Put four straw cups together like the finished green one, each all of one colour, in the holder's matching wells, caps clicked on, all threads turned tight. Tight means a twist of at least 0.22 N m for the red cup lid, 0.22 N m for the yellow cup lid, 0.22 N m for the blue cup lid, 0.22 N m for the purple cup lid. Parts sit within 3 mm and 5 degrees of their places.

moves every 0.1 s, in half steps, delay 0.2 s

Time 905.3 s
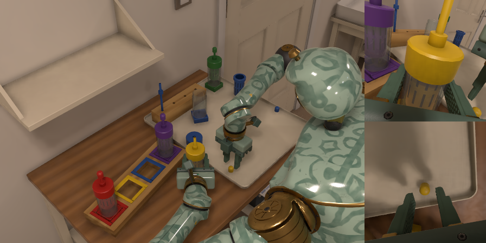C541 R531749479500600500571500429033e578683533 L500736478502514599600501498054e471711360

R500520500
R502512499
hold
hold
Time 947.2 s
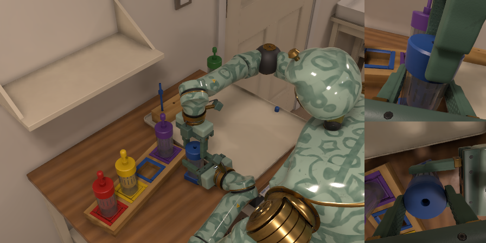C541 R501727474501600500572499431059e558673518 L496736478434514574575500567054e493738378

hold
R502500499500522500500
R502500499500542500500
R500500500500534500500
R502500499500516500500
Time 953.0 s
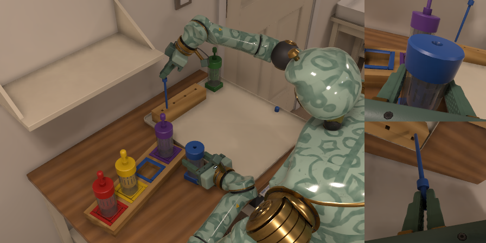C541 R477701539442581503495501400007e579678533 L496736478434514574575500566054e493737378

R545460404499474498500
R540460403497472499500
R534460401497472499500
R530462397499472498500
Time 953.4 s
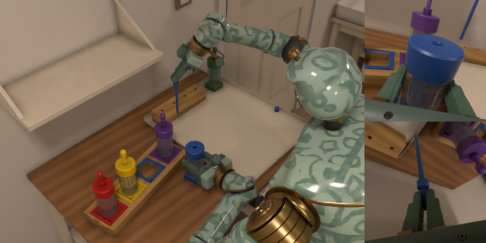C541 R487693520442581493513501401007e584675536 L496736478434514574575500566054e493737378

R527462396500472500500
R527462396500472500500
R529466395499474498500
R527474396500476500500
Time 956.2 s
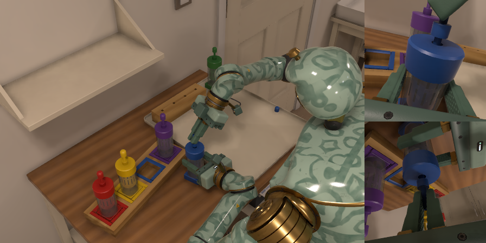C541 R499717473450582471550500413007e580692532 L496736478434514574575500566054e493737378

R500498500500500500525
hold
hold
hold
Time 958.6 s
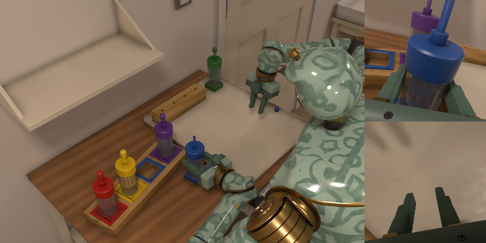C541 R558735532486599492565503424032e638681538 L496736478434514574575500566054e493737378

R577538575509496486500
R565532561506496490500
R549524547505496493500
R527512526
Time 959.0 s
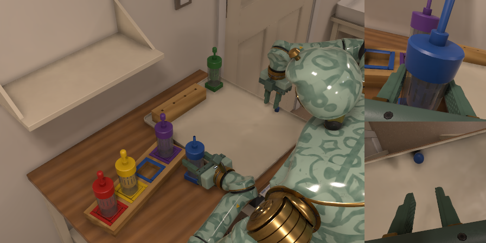C541 R577744550498600498569501428032e649680534 L496736478434514574575500566054e493737378

hold
hold
hold
hold
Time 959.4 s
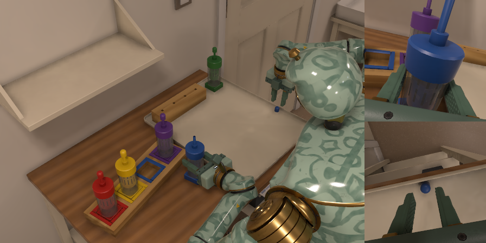C541 R582746555500600500570500429032e650679533 L496736478434514574575500566054e493737378

R500518500
R499534498
R501536497
R502530499
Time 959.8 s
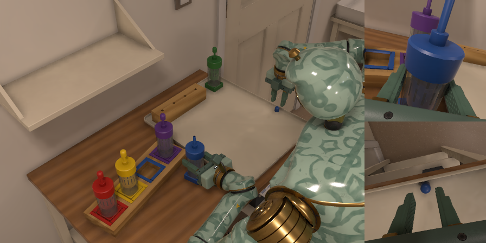C541 R582749555500600500570500429032e649680534 L496736478434514574575500566054e493737378

R502520499
R500510500
hold
hold
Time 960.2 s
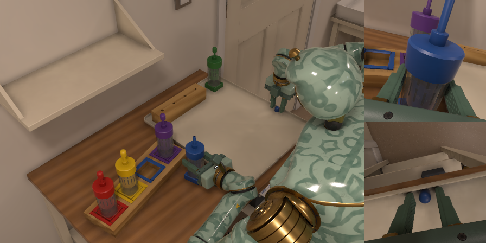C541 R582755555500600500570500429032e649681534 L496736478434514574575500566054e493737378

R501500497500500500468
hold
hold
R500498500
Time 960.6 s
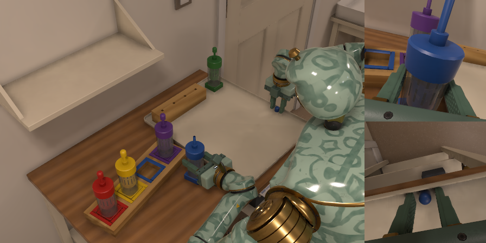C541 R582755555500600500570500429017e649681534 L496736478434514574575500566054e493737378

R500494500
R495468496
R488442486
R469434467
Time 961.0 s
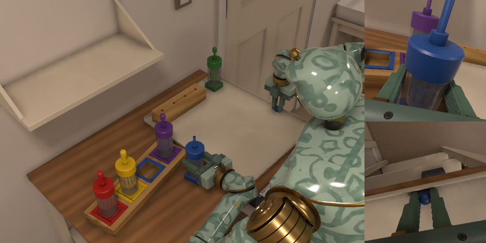C541 R582754554500600500570500429017e649681534 L496736478434514574575500566054e493737378

R448438448e465494516
R435448435e450494521
R433456431
R431462428
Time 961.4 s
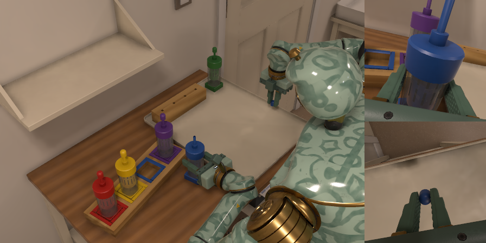C541 R572739545500600501570500429017e643679536 L496736478434514574575500566054e493737378

R429464429
R429464429
R431464428
R428464427
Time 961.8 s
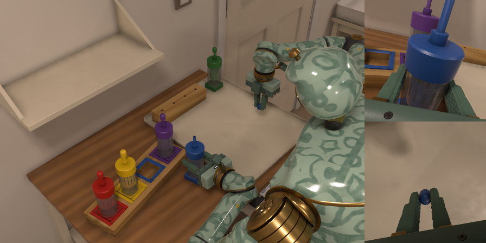C541 R556731529500600501570500429017e627680541 L496736478434514574575500566054e493737378

R429464429
R429466429
R429466429
R428464427
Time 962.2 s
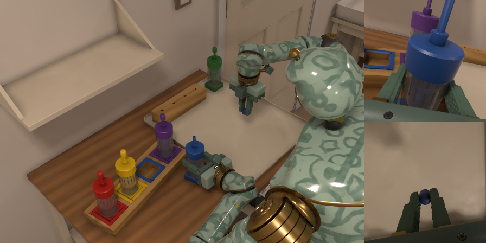C541 R541724514500600500570500429017e607678541 L496736478434514574575500566054e493737378

R431464428
R431464428
R429464429
R429464429
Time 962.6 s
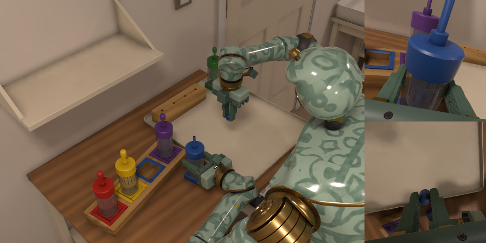C541 R525716499500600500570500429017e585675536 L496736478434514574575500566054e493737378

R429466429
R432466430
R435468432
R446472445
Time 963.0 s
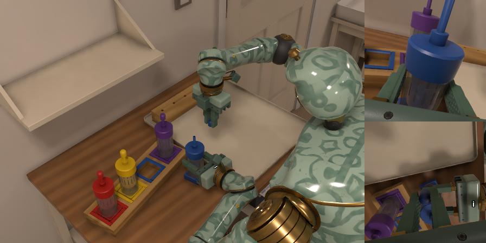C541 R510709484501600500570500429017e566669525 L496736478434514574575500566054e493737378

R458478459
R477488478
hold
hold
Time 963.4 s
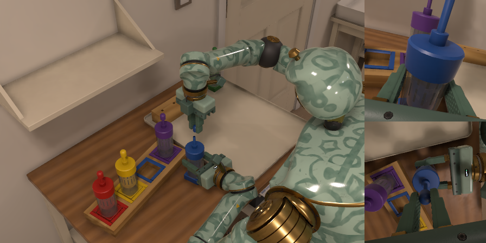C541 R501705474500600501570500429017e557665516 L496736478434514574575500566054e493737378

hold
hold
hold
R500512500
R497526499
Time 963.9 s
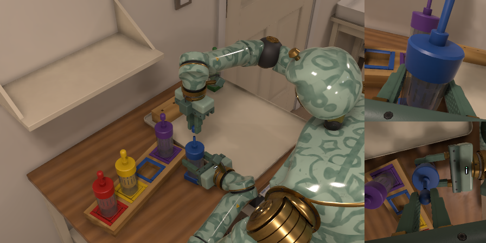C541 R501705474500600500570500429017e557666516 L496736478434514574575500566054e493737378

R497528499
R499524498
R502520499
R502520499
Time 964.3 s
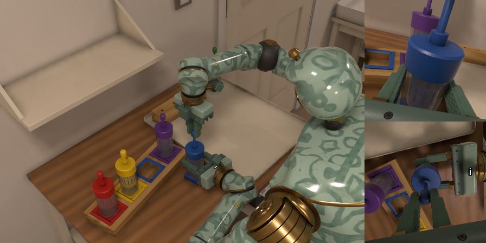C541 R500710474500600500570500429017e557669516 L496736478434514574575500566054e493737378

R502516499
R502510499
R502510499
R500512500
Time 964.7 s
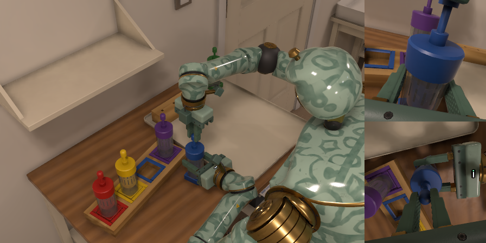C541 R500713474500600500570500429017e557671517 L496736478434514574575500566054e493737378

L500496500
hold
hold
R500510500500500500517
hold
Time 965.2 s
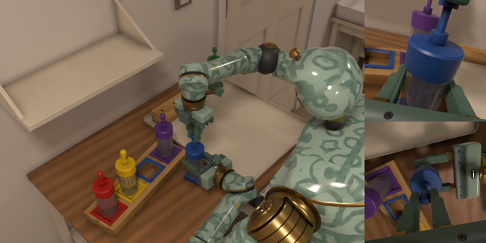C541 R500713474500600500570500429017e557671517 L496736478434514574575500566054e493737378

hold
R500500500500500500500
R502482499 L501482497
R504454500 L499452498
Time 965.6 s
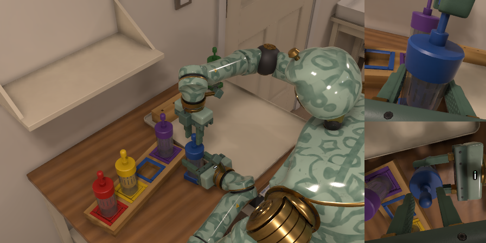C541 R500715474500600500570500429034e557672517 L496736478434514574575500566054e493737378

R523440506 L483438484
R557446518 L456446460501502502500
R583462529 L432466447e442454431
R594478532 L417486453
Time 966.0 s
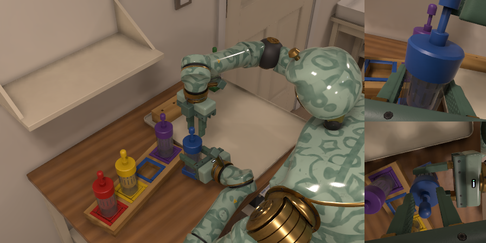C541 R506704476500600500570500429034e561666520 L492725474435514575575500566054e489734375

R597488535 L419498475500500500500
R596494533 L433500501
R585498530 L456500511500500500500
R568498523 L480498506
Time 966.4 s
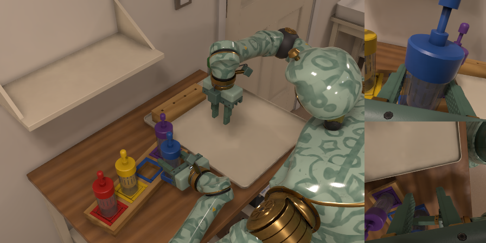C541 R526701483499600500570501429034e576666531 L475724468435514575576500565054e479724363

R546498514
hold
hold
R502500499
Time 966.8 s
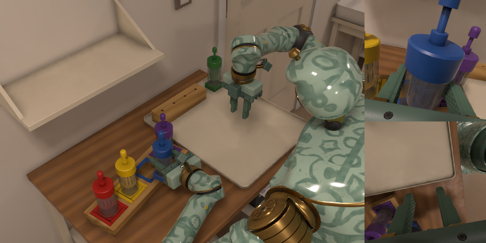C541 R536701487499600500570500429034e585667535 L473723469435514575576500565054e478723363

hold
hold
hold
L503500501
hold
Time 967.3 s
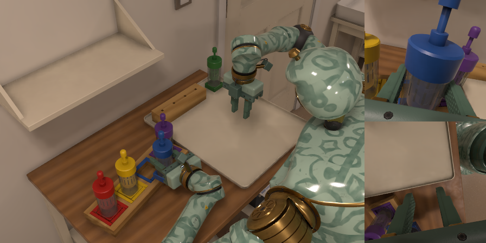C541 R536701487500600500570500429034e585667535 L473723469435514575576500565054e478723363

hold
hold
L478500514
L455500530500502500500
L442500539
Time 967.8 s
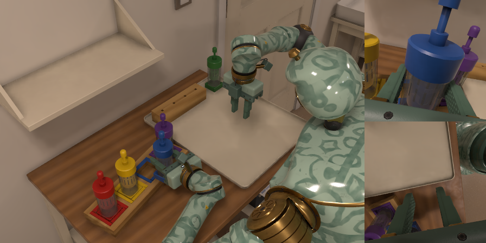C541 R536701487500600500570500429034e585667535 L473724470435514575576500565054e478722364

L442502539
L458510528
L478518514
L491524505
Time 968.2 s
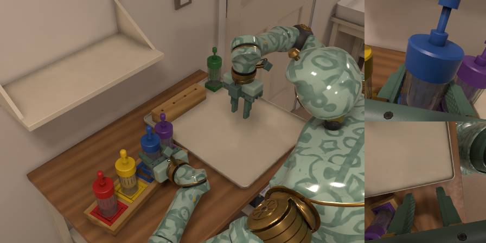C541 R536701487500600500570500429034e585666535 L460724478436513575576500565054e475719368

L498528501
L502530499
L504526498500500500518
L504516498
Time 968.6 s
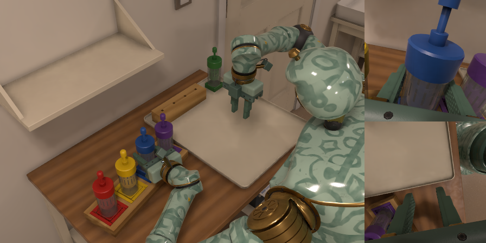C541 R536701487500600500570500429034e585667535 L458730479436513575576500565054e476720368

hold
L500500500
hold
hold
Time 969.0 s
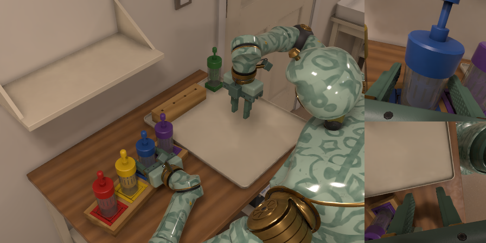C541 R536701487500600500570500429034e585667535 L459733479436514575576500565072e477721368

L504498495
L518498479e499498485
L533498460
L546496445
L551498437
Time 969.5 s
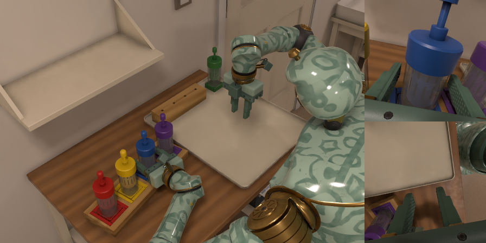C541 R536701487500600500570500429034e585667535 L461733476436514575576500565072e477721364

L545498447
L534498462
L520500478
hold
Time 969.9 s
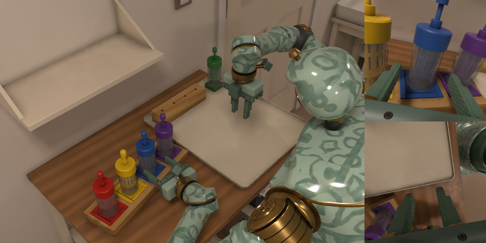C541 R536701487500600500570500429034e585667535 L471733465436514576576500565072e480723356

hold
hold
hold
hold
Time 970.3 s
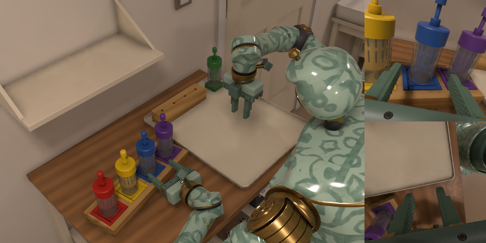C541 R536701487500600500570500429034e585667535 L472733463436514575576500565072e480724355

hold
hold
hold
hold
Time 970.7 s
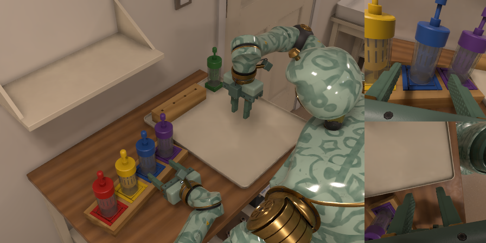C541 R536701487500600500570500429034e585667535 L472733463436514575576500565072e480724355

hold
hold
hold
hold
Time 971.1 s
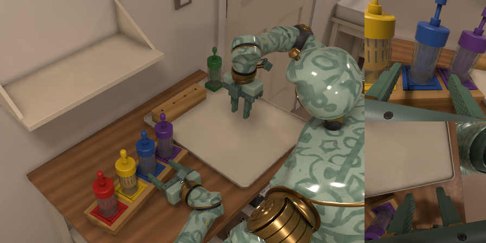C541 R536701487500600500570500429034e585667535 L472733463436514575576500565072e480724355

done
